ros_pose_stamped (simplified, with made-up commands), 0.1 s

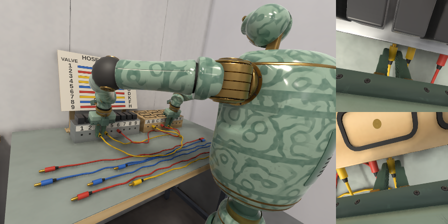R 598 -99 46, 27 -1 -96, 0 -100 0, 15. L 597 353 46, 26 0 -96, 0 -100 0, 15. Base. Camera -158 633 378, 71 -67 -23, -65 -74 15
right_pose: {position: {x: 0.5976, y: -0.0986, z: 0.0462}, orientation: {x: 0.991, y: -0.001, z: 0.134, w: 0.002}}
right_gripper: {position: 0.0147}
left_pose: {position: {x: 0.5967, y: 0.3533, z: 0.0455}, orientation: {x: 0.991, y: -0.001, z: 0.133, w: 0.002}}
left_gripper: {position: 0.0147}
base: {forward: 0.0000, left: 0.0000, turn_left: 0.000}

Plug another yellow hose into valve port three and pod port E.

right_pose: {position: {x: 0.6060, y: -0.0995, z: 0.0457}, orientation: {x: 0.991, y: -0.002, z: 0.136, w: 0.003}}
right_gripper: {position: 0.0000}
left_pose: {position: {x: 0.6061, y: 0.3534, z: 0.0460}, orientation: {x: 0.991, y: 0.000, z: 0.136, w: 0.002}}
left_gripper: {position: 0.0000}
